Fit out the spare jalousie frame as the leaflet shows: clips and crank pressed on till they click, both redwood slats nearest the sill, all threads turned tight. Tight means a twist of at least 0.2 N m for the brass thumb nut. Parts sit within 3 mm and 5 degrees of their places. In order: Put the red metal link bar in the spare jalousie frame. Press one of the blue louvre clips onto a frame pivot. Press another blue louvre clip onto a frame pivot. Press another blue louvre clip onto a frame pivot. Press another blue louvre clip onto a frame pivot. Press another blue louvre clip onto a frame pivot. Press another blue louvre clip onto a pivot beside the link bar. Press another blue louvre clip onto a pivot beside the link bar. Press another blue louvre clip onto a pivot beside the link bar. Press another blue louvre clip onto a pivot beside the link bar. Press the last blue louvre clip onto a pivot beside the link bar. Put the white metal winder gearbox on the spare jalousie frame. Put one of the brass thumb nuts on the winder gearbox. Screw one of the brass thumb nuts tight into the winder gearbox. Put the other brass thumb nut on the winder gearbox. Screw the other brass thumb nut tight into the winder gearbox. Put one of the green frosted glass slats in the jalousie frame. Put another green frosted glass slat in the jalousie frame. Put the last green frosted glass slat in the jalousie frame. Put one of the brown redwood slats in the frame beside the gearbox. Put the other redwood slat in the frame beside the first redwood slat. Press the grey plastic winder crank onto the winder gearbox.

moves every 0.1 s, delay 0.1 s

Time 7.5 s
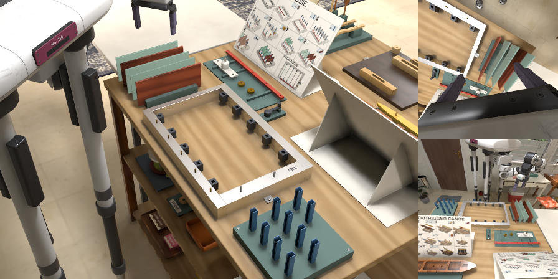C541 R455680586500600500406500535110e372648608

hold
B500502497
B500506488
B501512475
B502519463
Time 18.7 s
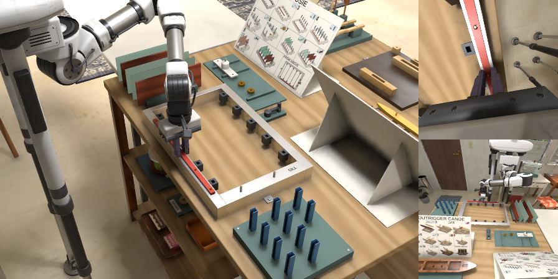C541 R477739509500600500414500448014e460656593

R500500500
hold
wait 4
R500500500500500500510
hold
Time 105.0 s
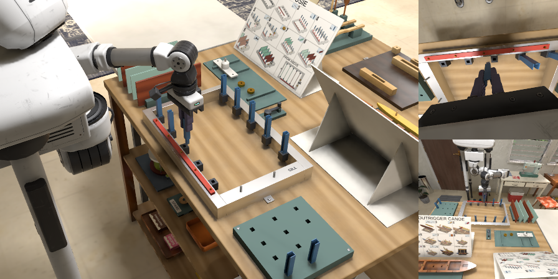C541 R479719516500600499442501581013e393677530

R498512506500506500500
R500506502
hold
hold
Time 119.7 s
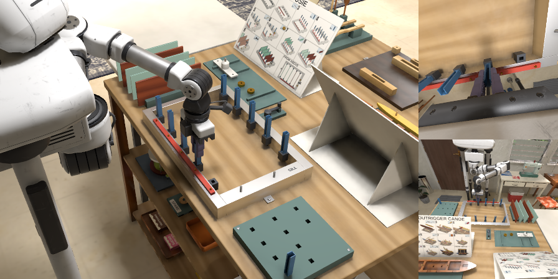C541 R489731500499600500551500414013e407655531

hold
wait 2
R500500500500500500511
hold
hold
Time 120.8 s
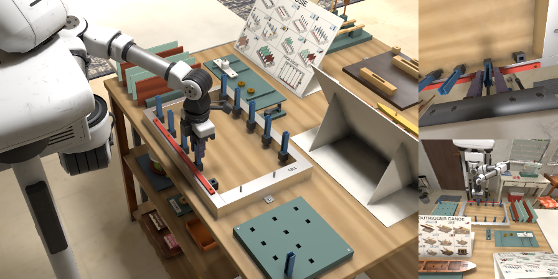C541 R489731500499600500551500414024e407655531

R500462500
R500451500
R504451493e502490497
R515462476e526503507
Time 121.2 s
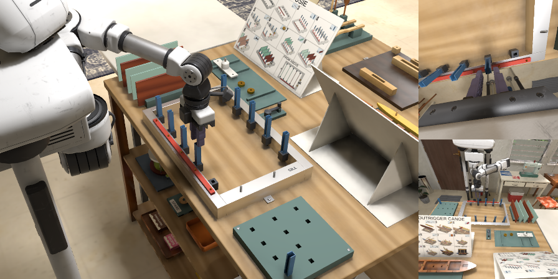C541 R489717500500600500551500414024e405649528

R525479460500500500503e546504511
R530497451e560495506
R532508447500500500504e568497502
R532511446e571503499
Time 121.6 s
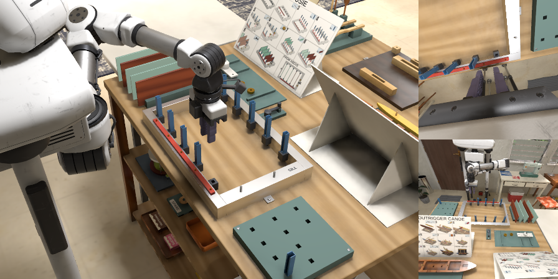C541 R498707486500600500551500414024e421648531

R533512445e575513495
R533512445e573509488
R533512445499500500503e569502479
R532511446e563497473
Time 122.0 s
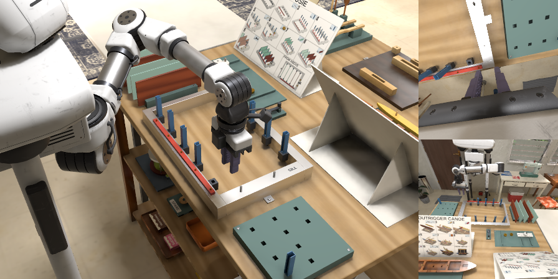C541 R513712463499600500551501414028e452651529

R532511447e560499468
R533511446e557501464
R533511446500500499503e554503460
R533511446
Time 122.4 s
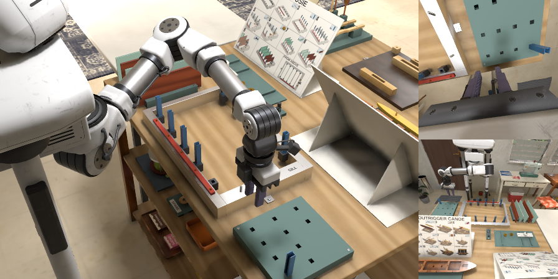C541 R527716440499600500551500414031e479650516

R532511447
R531512449
R527516458
R516524475
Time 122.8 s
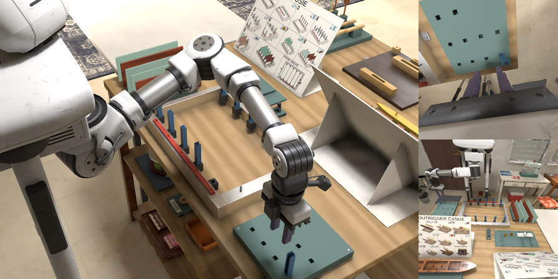C541 R541721418499600500552501414034e499652496

R506530491499500499503
R501529500
R500522501
R500513501
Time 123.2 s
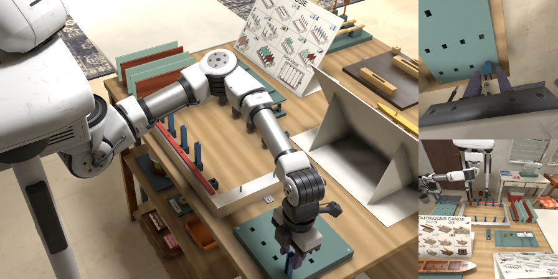C541 R545732412500600500552500414034e505658490

R501507501
hold
R500500500
hold
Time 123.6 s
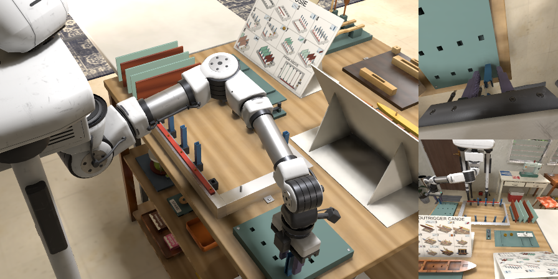C541 R545736412500600499552499414037e505660490

hold
hold
R500499500
R500498499501500500463
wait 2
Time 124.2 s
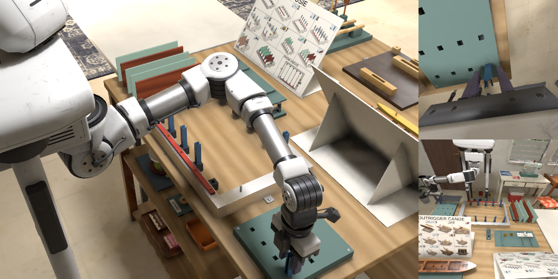C541 R545735412500600500552500414037e505660490

hold
hold
hold
R500498500
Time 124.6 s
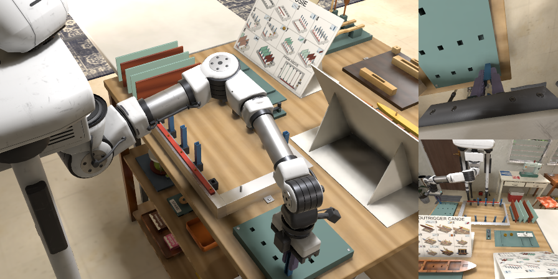C541 R545735412500600500552500414013e505660490

R500487500
R499474501500501500500
R496461507500508500500
R491456515500518500500
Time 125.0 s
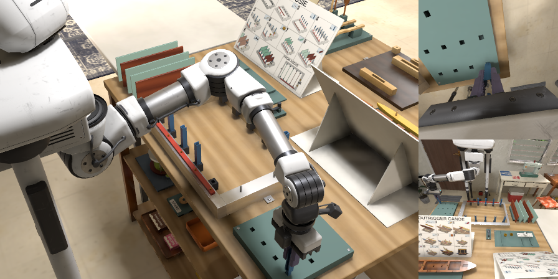C541 R545730412500600500551500414013e505657490

R485469526500532500500e480494528
R479488535500544500500e477507536
R476499539500549501500e474513539
R476501540500551501500e471513538
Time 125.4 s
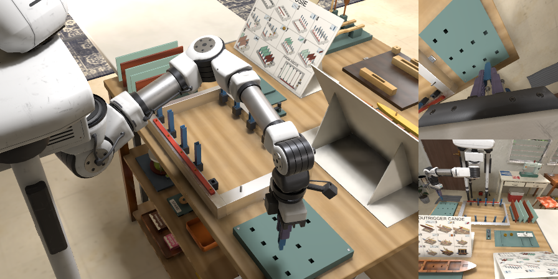C541 R539717421501600500510500401013e496654501

R476502540500551500500e469515536
R476502540500551500500e467517534
R476501539501551500500e465518533
R476501539501551500500
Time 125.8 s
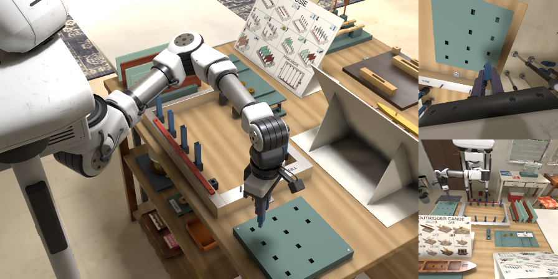C541 R528718438501600499440500420013e483660516

R476501540501551500500
R476502540501551501500
R476501540501551501500
R476501539500551501500
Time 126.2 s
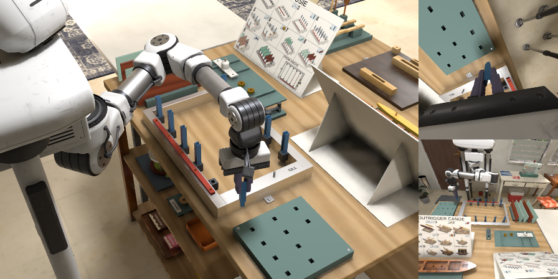C541 R517718455501600499402501482013e466668528

R475501539500551500500
R476502539501551500500e448503514
R478502537501548500500e452501509
R480502533501542501500e456498506
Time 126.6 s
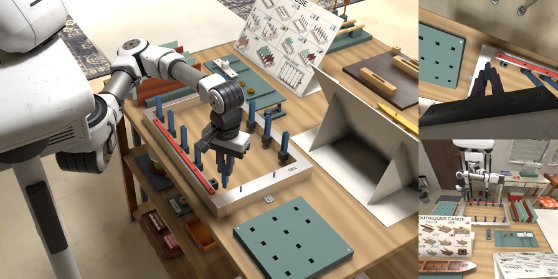C541 R507719471501600499415501553013e445674535

R486508523500529500500e467496502
R492513512500517500500e480497501
R497512504500508500500
R500507501
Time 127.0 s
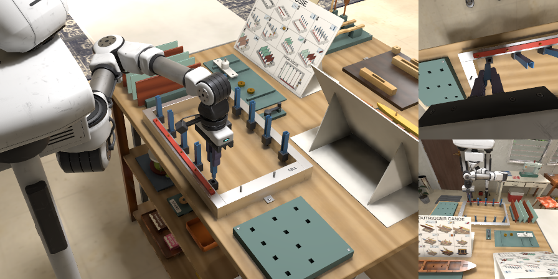C541 R500722481500600499447501585013e430673537

R500503501
hold
R500500500
hold
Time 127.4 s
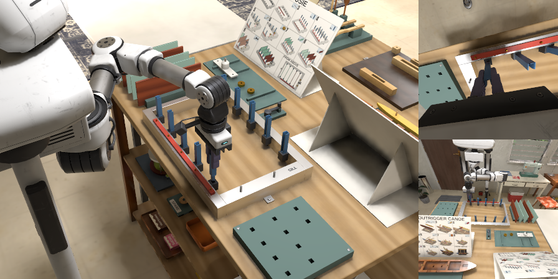C541 R500724482500600499449501586013e429674537

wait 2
R500501500
R501503500501499501500
R501504500
R500505500
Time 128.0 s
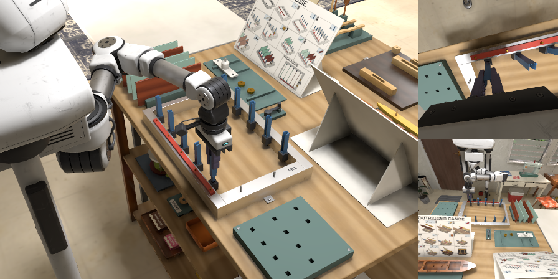C541 R500725481499600500448500585013e430674537

R500506499
R500506499
R500505500
R500505500
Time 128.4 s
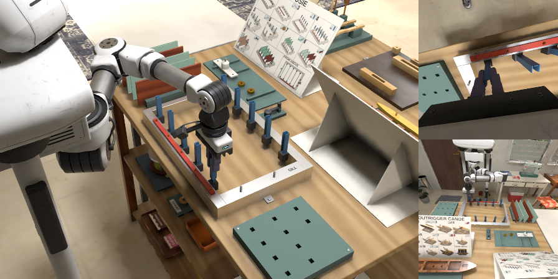C541 R500727481499600500448499585013e431675537

R500505500
R500506500
R500506500
R500505500
